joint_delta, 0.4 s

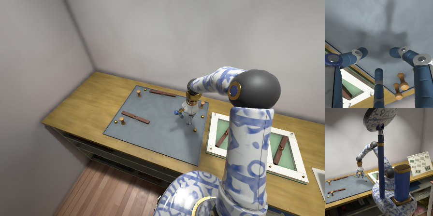R joints -13 37 13 100 -11 45 12, 497 188 103, -1 0 -100, 94 33 -1, 47, tips 0 -32 146, 27 16 146, -27 16 146. Torso joints 574. Base. Camera 12 176 773, 60 21 -78, 33 -94 0

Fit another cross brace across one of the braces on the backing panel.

R378551494410502532689499t500501500i500500500m500500500 B500500500
